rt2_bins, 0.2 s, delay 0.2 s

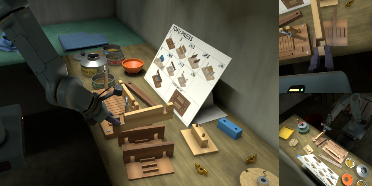R 483 -241 164, 68 -2 -73, -2 -100 1, 13. Camera 310 -851 669, 32 78 -54, 92 -38 0

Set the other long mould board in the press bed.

0 130 140 141 127 129 156 254
